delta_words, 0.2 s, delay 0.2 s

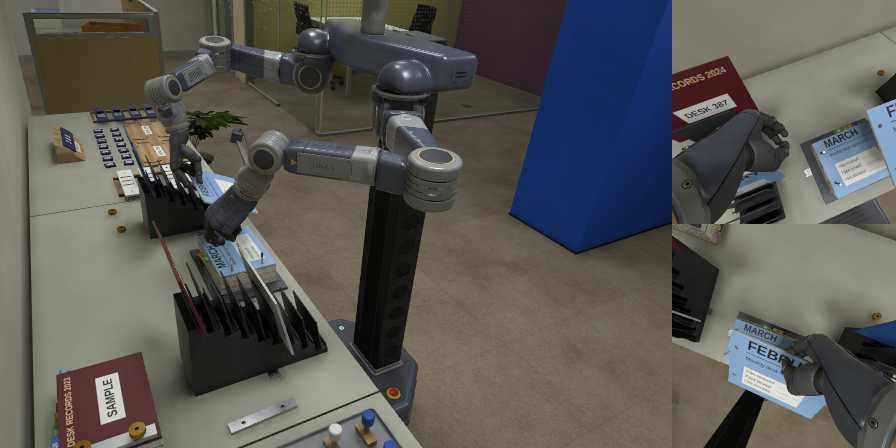R -299 545 1165, 81 59 1, -56 77 -30, 0, tips 22 67 108, 22 78 126, 3 75 127, -10 38 59, -21 38 54. L -191 551 916, 6 87 49, 84 -31 45, 8, tips 18 -57 117, 22 -83 127, 3 -77 127, -10 -37 58, -21 -37 55. Base. Camera 795, 3 49 87, 100 -6 0

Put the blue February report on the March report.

R right 32 down 52 near 60 tipaway 9 tipright 13t502515485i500487498m501490498r500500500l501500500 L right 57 up 31 near 74 tipnear 7 ccw 2 tipleft 10 close 1t500500500i500500500m500500500r500500500l501500500 B500500500
